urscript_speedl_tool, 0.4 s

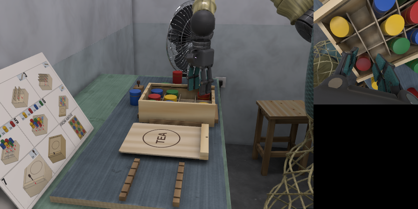R 155 361 1041, 0 100 1, -59 -1 81, 51. Base. Camera 469, 0 38 92, 100 1 0

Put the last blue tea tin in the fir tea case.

speedl(in_tool([0.074, 0.090, -0.086, 0.00, 0.01, 0.25]), a=5)
rq_move(126)
set_base([0.000, 0.000, 0.000])
